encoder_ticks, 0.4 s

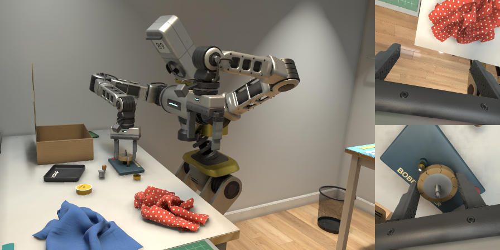R joints 101 18 -99 118 -83 80 -141, 313 -14 50, 0 0 -100, 86 -51 0, 57. L joints 25 126 -16 101 124 -96 0, 280 485 249, 0 0 -100, 0 -100 0, 110. Torso joints 319. Base. Camera 736 1173 477, -50 -84 -23, -86 50 5
3199,2258,922,3391,1103,2963,439,57,2336,3480,1868,3193,3461,952,2044,110,319,0,0,2048

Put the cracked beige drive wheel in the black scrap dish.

3255,2266,992,3362,1193,3025,424,47,2336,3480,1868,3193,3461,952,2044,110,319,0,0,2048
